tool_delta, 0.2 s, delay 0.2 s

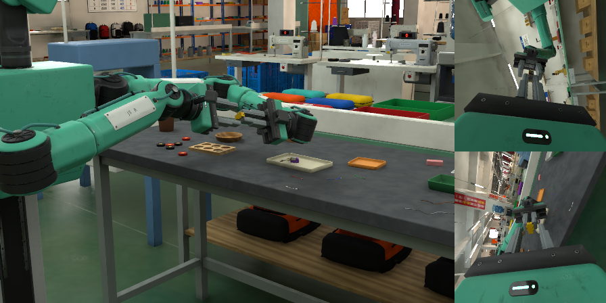R 12 256 1409, 76 27 60, 12 84 -53, 36. L 40 266 1432, -76 -26 -59, 13 84 -53, 10. Camera 458, 0 24 97, 100 1 0

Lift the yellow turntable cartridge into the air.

R500500500500500500464 L501500511500500500490
